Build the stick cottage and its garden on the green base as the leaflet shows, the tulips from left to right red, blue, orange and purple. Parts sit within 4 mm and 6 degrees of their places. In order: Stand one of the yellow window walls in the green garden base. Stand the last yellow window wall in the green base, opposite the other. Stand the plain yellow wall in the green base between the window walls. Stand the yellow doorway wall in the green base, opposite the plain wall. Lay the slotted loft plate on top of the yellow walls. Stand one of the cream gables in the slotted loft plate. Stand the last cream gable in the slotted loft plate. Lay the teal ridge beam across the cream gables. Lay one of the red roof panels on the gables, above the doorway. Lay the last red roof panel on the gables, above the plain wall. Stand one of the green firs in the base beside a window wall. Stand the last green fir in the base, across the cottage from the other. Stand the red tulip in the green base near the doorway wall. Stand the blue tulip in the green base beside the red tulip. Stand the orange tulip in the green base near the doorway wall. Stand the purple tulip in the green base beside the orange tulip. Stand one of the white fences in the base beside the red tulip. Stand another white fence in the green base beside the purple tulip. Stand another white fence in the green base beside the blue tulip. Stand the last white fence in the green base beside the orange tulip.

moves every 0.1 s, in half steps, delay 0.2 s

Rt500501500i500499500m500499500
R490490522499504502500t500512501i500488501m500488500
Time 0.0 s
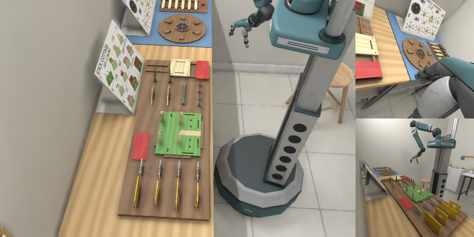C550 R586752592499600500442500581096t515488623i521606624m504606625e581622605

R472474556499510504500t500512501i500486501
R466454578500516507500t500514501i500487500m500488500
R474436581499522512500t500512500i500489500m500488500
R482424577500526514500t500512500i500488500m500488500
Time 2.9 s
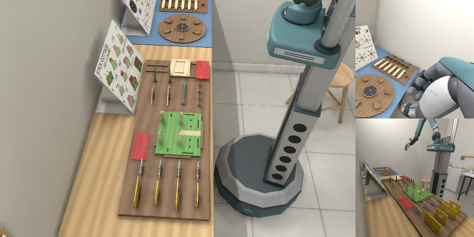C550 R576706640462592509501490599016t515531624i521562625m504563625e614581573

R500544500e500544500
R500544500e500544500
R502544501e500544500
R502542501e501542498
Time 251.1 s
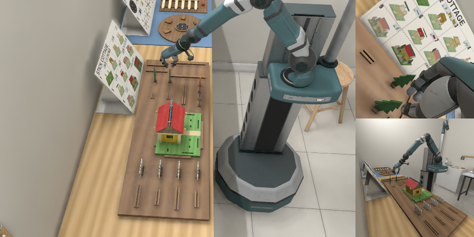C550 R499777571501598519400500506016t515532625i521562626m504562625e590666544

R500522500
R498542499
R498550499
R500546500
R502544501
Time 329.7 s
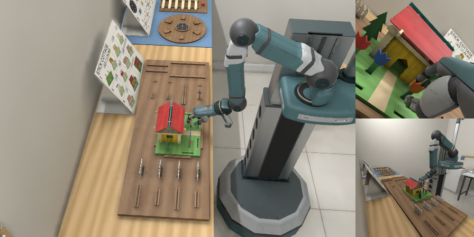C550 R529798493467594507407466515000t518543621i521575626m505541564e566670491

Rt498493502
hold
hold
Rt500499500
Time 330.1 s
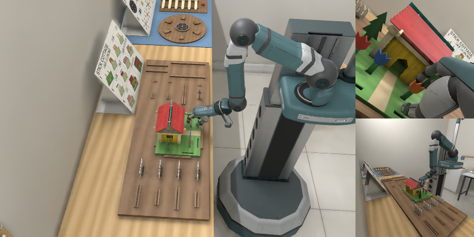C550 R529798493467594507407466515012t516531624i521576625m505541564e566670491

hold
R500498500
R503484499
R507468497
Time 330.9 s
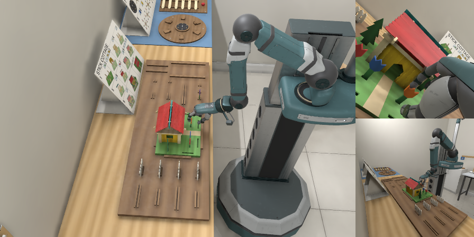C550 R530794493466594507407466515014t515529624i521576625m505541564e569665490

R537490520500508500500i500499500
hold
R502500501
hold
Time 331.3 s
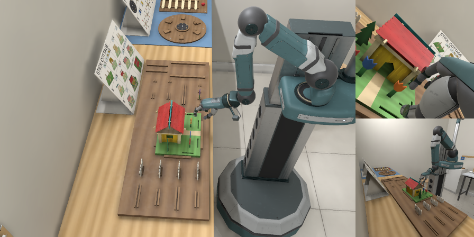C550 R537788496467594508408466518014t515529624i521575625m505541564e572660492

hold
hold
hold
B492500501
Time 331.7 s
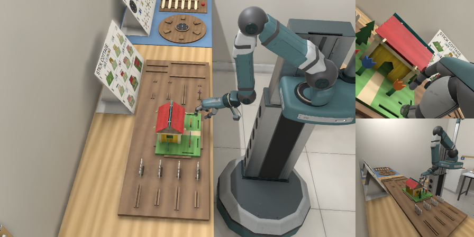C550 R538788496467594508408466519013t515529624i521575625m505541564e572660492

B479500501
B464500502
B452500503
B443500503
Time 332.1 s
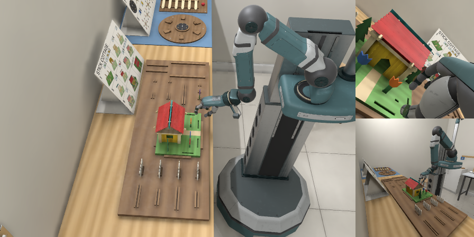C550 R538788499467594508408466518013t515529624i521575625m505541564e572660496

B439500503
B439500504
B444500504
B453500503
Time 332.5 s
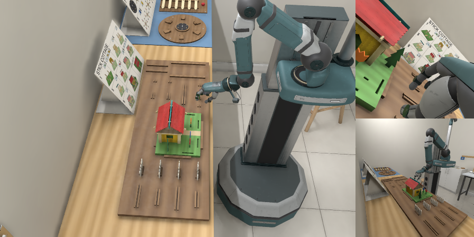C550 R540788524467594508408466518013t515529624i521575625m505541564e574660517

B465500502
B479500501
hold
hold
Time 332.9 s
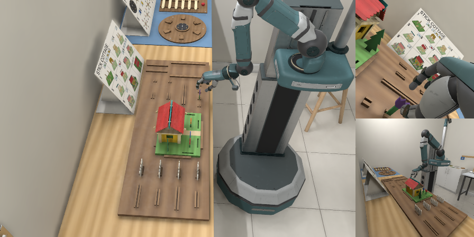C550 R541788541467594507408466517013t515529624i521575625m505541564e575660537

hold
hold
hold
hold
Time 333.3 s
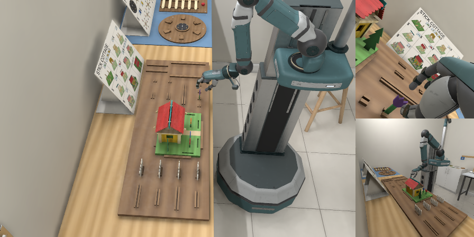C550 R541788541467594508408466517013t515529624i521575625m505541564e575660539

hold
R500500500499500502500
R500502500498502506500
R501502498498502511500
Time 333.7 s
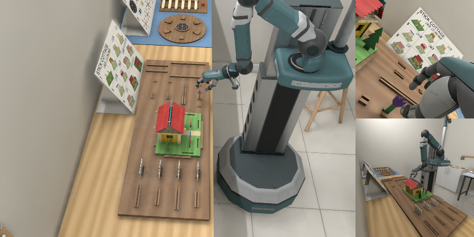C550 R541788542466594508408466517013t515529624i521575625m505541564e575660539

R504502498498502511500
R503500499500502507500
hold
hold
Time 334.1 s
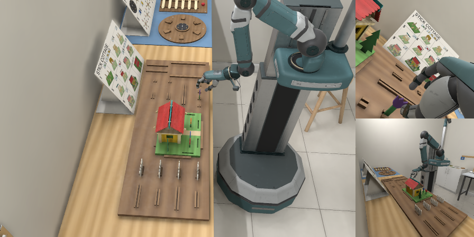C550 R541788541461592507410460519013t515529624i521575625m505541564e573663539

R498500499500500500500
R498504499
R500522500
R500540500
R500548500
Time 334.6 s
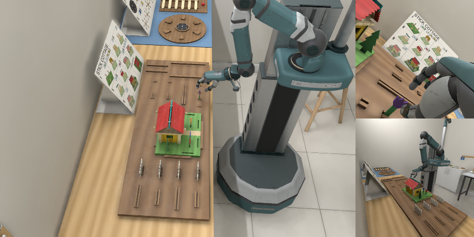C550 R541789541460591507410460519013t515529624i521575625m505541564e573665539

R500542500
R503524499
hold
R500502500
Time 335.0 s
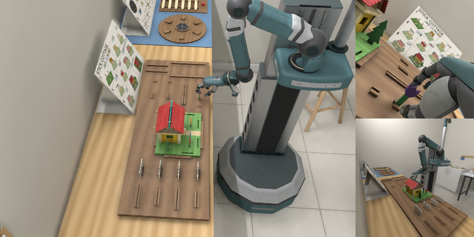C550 R541797541460591507410460519013t515529624i521575625m505541564e568674540

hold
R500500500t500505500i500497500
Rt501511497
Rt501513496i500497500
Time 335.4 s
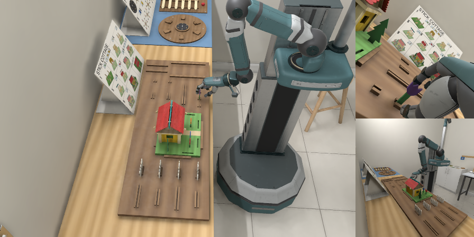C550 R541798541460591507410460519013t515529624i521575625m505541564e568676540

Rt501513496i500497501
Rt502512495i500496500
Rt502512495i500496500
Rt503511494
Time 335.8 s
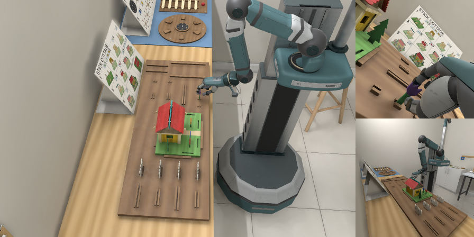C550 R541798541460591507410460519000t516544620i521571626m505541564e568675540

Rt503511494
Rt502510494
Rt502509495i499498499
Rt501507496
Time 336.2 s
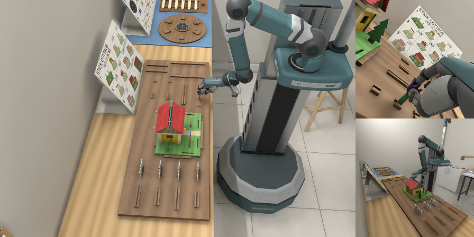C550 R541798541460591507410460519000t519557614i521569626m505541564e568675540

Ri499494499
hold
R500498500
R500488500
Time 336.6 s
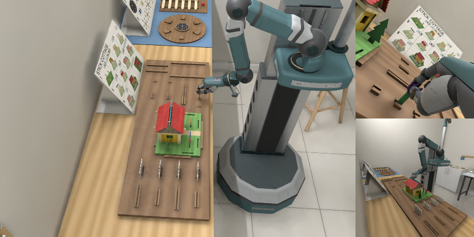C550 R541798541460591507410460519000t520560613i521571626m505541564e568675540

R497476501
R482464502
R468460505
R473470504
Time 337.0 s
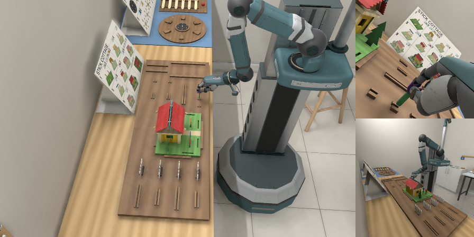C550 R541795541460591507410460519000t520560613i521570626m505541564e569673540

hold
hold
hold
hold
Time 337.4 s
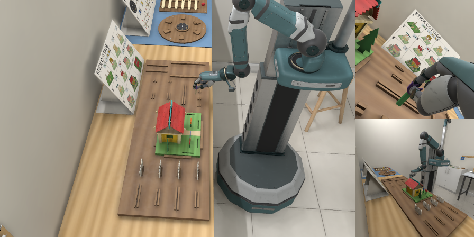C550 R536790542460591507410460519000t520560613i521570626m505541564e572665539

hold
R500502500
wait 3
B504500500
B515500500
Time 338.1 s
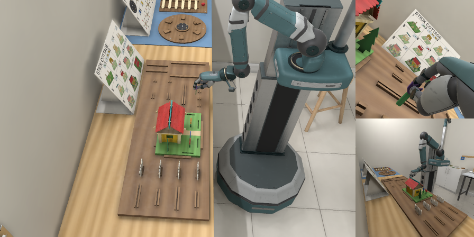C550 R537790542460591507410460519000t520560613i521570626m505541564e572666539

B531500500
B545500500
B554500500
B556500500
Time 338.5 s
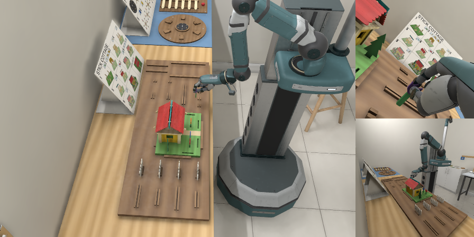C550 R536790534460591507410460519000t520560613i521570626m505541564e572666533

B552500499
B542500499
B528500500
B512500500
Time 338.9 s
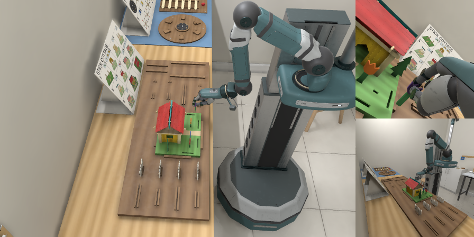C550 R534790511460591507410460519000t520560613i521570626m505541564e570666511

R501500503
hold
hold
hold
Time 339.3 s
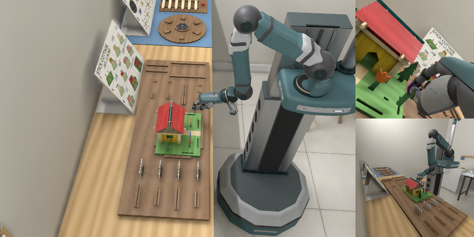C550 R534790507460591507410460519000t520560613i521570626m505541564e570666504

hold
hold
hold
hold
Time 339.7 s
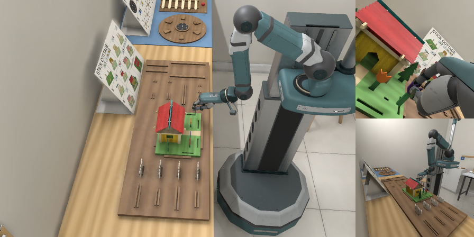C550 R534790507460591507410460519000t520560613i521570626m505541564e570666504

R492502494500498500500
R480506484497496501500
R471508475496496499500
R476506481497496501500
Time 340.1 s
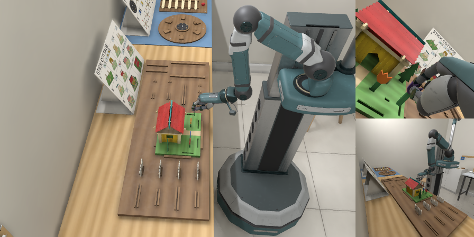C550 R534790506460591507410460518000t520560613i521570626m505541564e570666503

hold
hold
hold
R498504499
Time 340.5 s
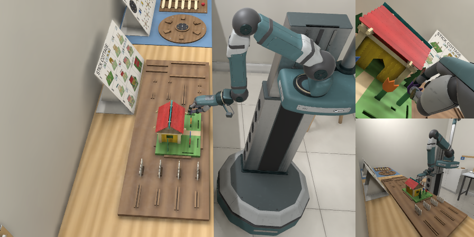C550 R529792503460591504410460517000t520560613i521570626m505541564e569667501

R498510499498500499500
R500514500
R500512500
R500506500
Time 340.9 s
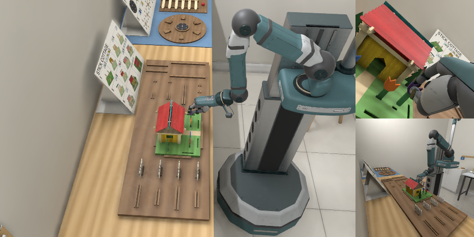C550 R529793503460592504410460517000t520560613i521570626m505541564e568668501

hold
hold
R502502501
R502506501
R502508501
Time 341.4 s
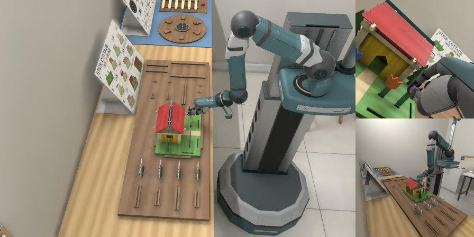C550 R529794503460592503410460517000t520560613i521570626m505541564e568669501

R500506500
R500506500
R500506500
hold
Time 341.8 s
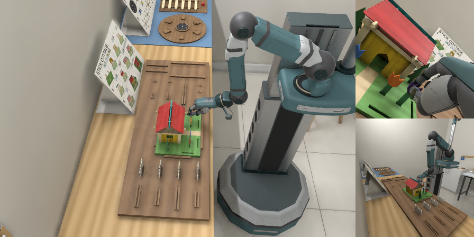C550 R529795503460592504410460517000t520560613i521570626m505541564e567671501

hold
R500500500
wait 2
R500502500
R500506500502500501500
R500506500
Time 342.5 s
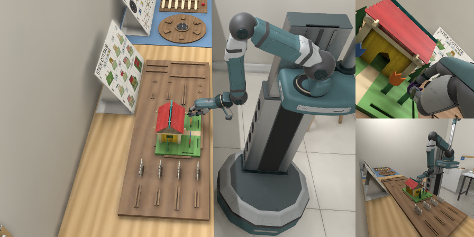C550 R529796503460592504410460517000t520560613i521570626m505541564e566672501

R500506500502500501500
hold
hold
hold
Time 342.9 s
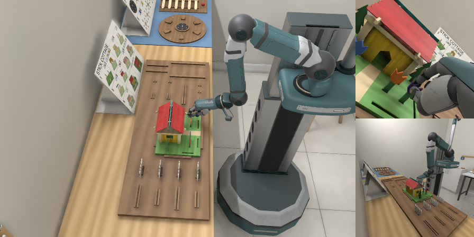C550 R529797503459591504410459516000t520560613i521570626m505541564e566673501

Rt500493503i500504500
Rt501492504
Rt502491505
Rt500491504i500503500
Rt498491504i500501500
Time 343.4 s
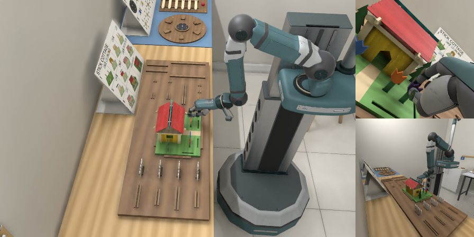C550 R529797503459591504410459516000t520555615i521573626m505541564e566673501

Rt497491503
Rt497490503
Rt497490503
Rt497490503
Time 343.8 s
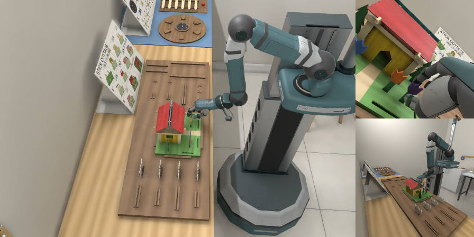C550 R529797503459591504410459516000t519544620i521575626m505541564e566673501

Rt498492502i500500499
Rt499494502
hold
R502498501
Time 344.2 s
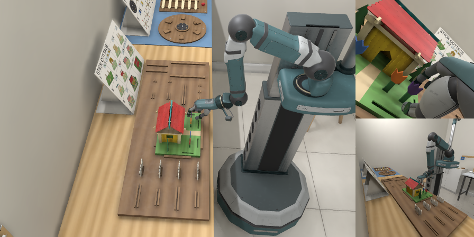C550 R529797503459591504410459516010t516533623i521575626m505541564e566673501

R503486499
R506472499
R506466499
R506466499
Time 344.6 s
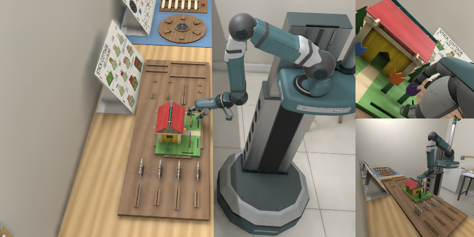C550 R530796503459591504410459516014t515529625i521575625m505541564e566672501

R503478499
hold
hold
hold
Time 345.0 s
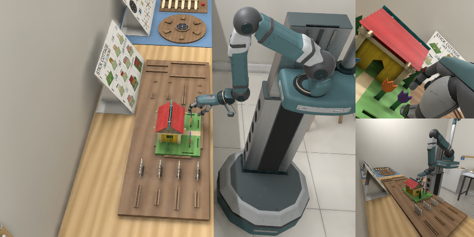C550 R531790503459591504410459517014t515529625i521575625m505541564e569666501

hold
R501454498t500502499i500489500m500498531
R500414493497500501500m499523561
R501418460487498501500t500502500i500490500m499526554
R501452423476496500500
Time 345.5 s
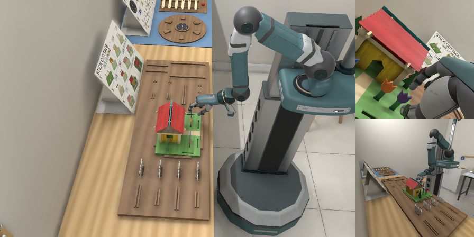C550 R530787503460591504410459517010t515530625i521573625m506537572e571663501

R500480401467496499500t500502500i500499500m500509505
R498494392464496500500t500499500m500501501
R499500391462494499500t500499500i500499500
R499502388463494497500t500499500
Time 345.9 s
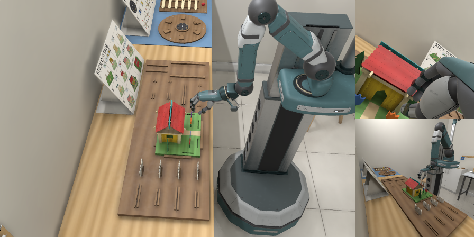C550 R531775492459591493410461520016t515531624i521563625m505562625e579651492

R499502388463494494500
R500502386464494492500
R500502386463496490500
R500502386463496490500
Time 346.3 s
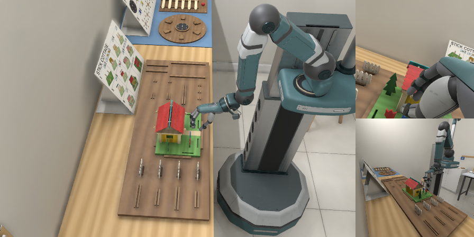C550 R530775469461586468409469526016t515531624i521562625m505562626e579652480

R499502388465496488500
R499502388466498486500
R500500386467498485500
R501502395471498485500
